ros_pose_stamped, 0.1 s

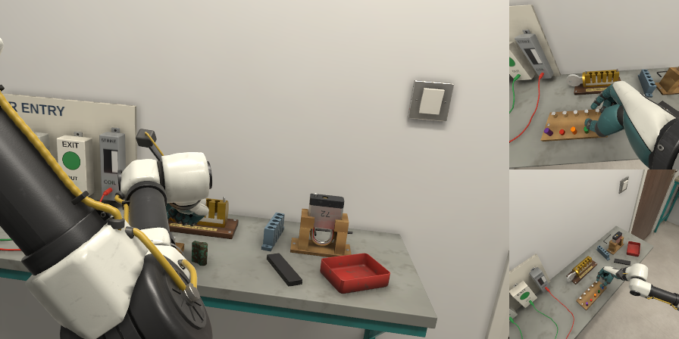R 454 -313 89, 30 55 -78, 88 -47 1, 12, tips 15 28 125, 15 65 126, 6 44 75, -10 40 67, -21 39 60. Base. Camera -321 -466 441, 96 -3 -29, -1 -100 7
pose: {position: {x: 0.4537, y: -0.3133, z: 0.0889}, orientation: {x: -0.808, y: -0.488, z: -0.285, w: 0.166}}
gripper: {position: 0.0120}
thumb: {thumb_x: 0.0149, thumb_y: 0.0277, thumb_z: 0.1248}
index: {index_x: 0.0154, index_y: 0.0655, index_z: 0.1257}
middle: {middle_x: 0.0062, middle_y: 0.0438, middle_z: 0.0748}
ring: {ring_x: -0.0097, ring_y: 0.0404, ring_z: 0.0666}
little: {little_x: -0.0215, little_y: 0.0392, little_z: 0.0601}
base: {forward: 0.0000, left: 0.0000, turn_left: 0.000}

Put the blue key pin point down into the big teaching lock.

pose: {position: {x: 0.4536, y: -0.3092, z: 0.0848}, orientation: {x: -0.808, y: -0.485, z: -0.286, w: 0.173}}
gripper: {position: 0.0123}
thumb: {thumb_x: 0.0147, thumb_y: 0.0271, thumb_z: 0.1248}
index: {index_x: 0.0152, index_y: 0.0660, index_z: 0.1257}
middle: {middle_x: 0.0061, middle_y: 0.0437, middle_z: 0.0750}
ring: {ring_x: -0.0097, ring_y: 0.0404, ring_z: 0.0667}
little: {little_x: -0.0213, little_y: 0.0392, little_z: 0.0602}
